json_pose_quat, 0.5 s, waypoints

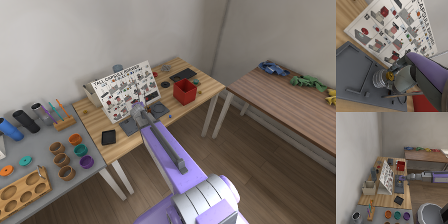R 713 -100 77, 11 -28 -95, 98 -10 15, 22, tips 15 29 122, 24 66 123, 7 67 123, -8 31 78, -18 32 70. Base. Camera 22 128 894, 55 -36 -75, -55 -84 0
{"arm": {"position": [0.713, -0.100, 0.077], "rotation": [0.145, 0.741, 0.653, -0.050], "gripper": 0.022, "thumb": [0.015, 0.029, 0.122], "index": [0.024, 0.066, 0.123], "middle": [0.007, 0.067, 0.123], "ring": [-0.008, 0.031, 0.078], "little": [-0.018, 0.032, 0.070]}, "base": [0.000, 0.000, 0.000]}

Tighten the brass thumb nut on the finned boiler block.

{"arm": {"position": [0.716, -0.099, 0.077], "rotation": [0.109, 0.950, 0.273, -0.107], "gripper": 0.005, "thumb": [0.016, 0.040, 0.118], "index": [0.023, 0.057, 0.121], "middle": [0.006, 0.060, 0.120], "ring": [-0.008, 0.030, 0.071], "little": [-0.016, 0.030, 0.062]}}
